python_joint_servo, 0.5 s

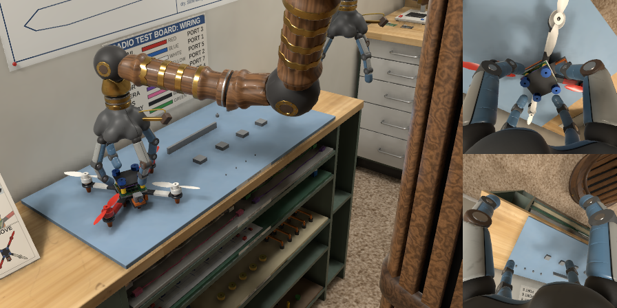R joints 71 46 -89 105 47 -101 -60, 602 -354 1061, 0 0 -100, 0 100 0, 195, tips 0 -110 179, 109 0 179, 0 109 179, -109 0 179. L joints -43 28 79 93 -27 -98 -30, 603 373 952, 0 0 -100, -99 -17 0, 90, tips 0 55 179, 54 0 179, 0 -54 179, -55 0 179. Torso joints 631. Base. Camera -449 736 1598, 73 -47 -49, -55 -83 -3
right.servo_j([1.232, 0.797, -1.557, 1.829, 0.815, -1.759, -1.054])
right.gripper.move(0.195)
right.move_thumb(0.000, -0.110, 0.179)
right.move_index(0.109, 0.000, 0.179)
right.move_middle(0.000, 0.109, 0.179)
right.move_ring(-0.109, 0.000, 0.179)
left.servo_j([-0.743, 0.482, 1.384, 1.630, -0.472, -1.705, -0.519])
left.gripper.move(0.090)
left.move_thumb(0.000, 0.055, 0.179)
left.move_index(0.054, 0.000, 0.179)
left.move_middle(0.000, -0.054, 0.179)
left.move_ring(-0.055, 0.000, 0.179)
torso.move(0.631)
base.move(0.000, 0.000, 0.000)

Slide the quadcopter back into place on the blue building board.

right.servo_j([1.233, 0.796, -1.558, 1.831, 0.814, -1.759, -1.053])
left.servo_j([-0.785, 0.493, 1.395, 1.819, -0.503, -1.869, -0.579])
